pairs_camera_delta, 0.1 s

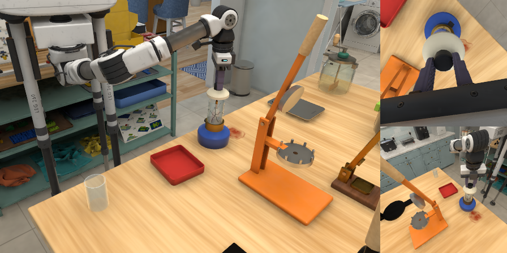R 100 -147 1060, -3 85 53, -8 -53 84, 30. Camera 1565, 4 -85 -53

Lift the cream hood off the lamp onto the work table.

position x=+25 y=-27 z=+22 rotation rx=-0.1 ry=+1.2 rz=+0.8 grip=-30
